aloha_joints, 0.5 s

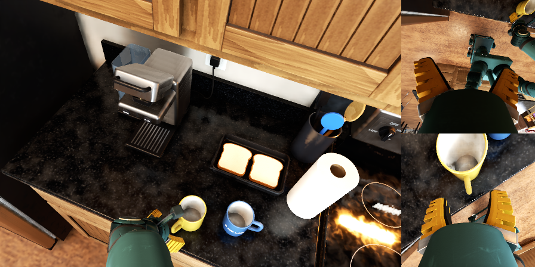R joints -35 41 -9 126 -85 35 131, 482 -37 91, 43 -22 -88, -44 -90 1, 66. L joints 14 -6 23 81 -18 107 3, 369 283 552, 0 0 -100, 0 -100 0, 87. Torso joints 186. Camera 310 -134 820, 56 14 -81, 36 -93 9
[0.253, -0.111, 0.405, 1.414, -0.317, 1.868, 0.061, 1.00, -0.605, 0.720, -0.152, 2.199, -1.492, 0.609, 2.293, 0.76, 0.186]

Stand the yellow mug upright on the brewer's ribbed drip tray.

[0.253, -0.114, 0.405, 1.416, -0.316, 1.868, 0.060, 1.00, -0.570, 0.814, -0.185, 2.158, -1.620, 0.563, 2.398, 0.45, 0.186]
